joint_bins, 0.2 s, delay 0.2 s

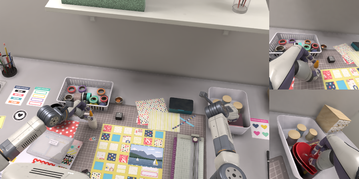R joints 64 55 -63 55 -144 59 -108, 678 -625 68, 18 -6 -98, 48 -86 14, 4, tips 15 33 124, 16 60 125, 6 43 73, -10 41 64, -21 39 59. L joints 55 24 -56 81 55 -44 60, 680 -6 93, 0 -71 -70, -100 0 0, 9, tips 15 -29 125, 16 -61 126, 6 -45 63, -10 -43 56, -22 -42 51. Torso joints 602. Base. Camera -163 -168 1170, 68 -3 -73, -2 -100 2

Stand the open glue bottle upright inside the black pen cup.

131 130 128 131 129 131 126 12 128 128 128 128 128 128 128 128 128 128 128 128 128 128 128 130 129 130 132 125 123 134 0 128 128 128 128 128 128 128 128 128 128 128 128 128 128 128 128 128 128 128
